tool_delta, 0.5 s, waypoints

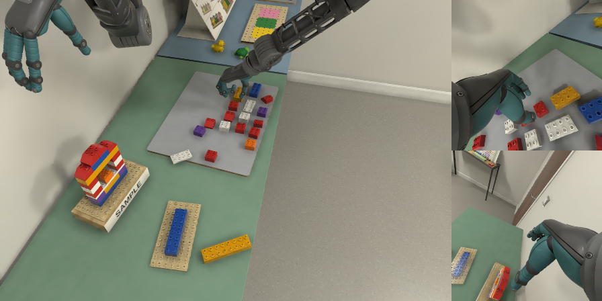R -290 325 467, 0 100 0, -47 0 -88, 96, tips 15 -12 123, 21 106 124, 4 106 125, -13 107 122. L 24 718 861, 0 100 0, 96 0 -27, 39, tips 15 -20 124, 24 -74 126, 7 -74 125, -10 -40 66. Base. Camera 800, 0 77 64, 100 0 0

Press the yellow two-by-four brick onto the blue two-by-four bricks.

R500500500 L579504516500500502499t500500500i500500500m500500500r500499500 B500500500
